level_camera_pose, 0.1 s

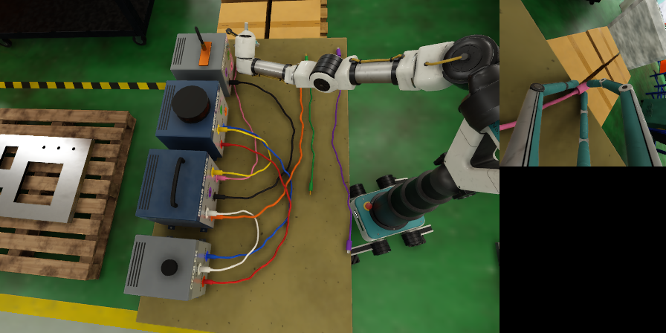R -142 1074 1018, -6 64 77, 90 -30 32, 19, tips 0 -16 200, 14 8 199, -12 11 199. Base. Camera 1089, -11 94 32, 99 12 0
R464768505494564577590470532019t500500500i500500500m500500500 B500500500

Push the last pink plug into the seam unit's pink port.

R465769505494564576590470532000t500513495i488493494m512489494
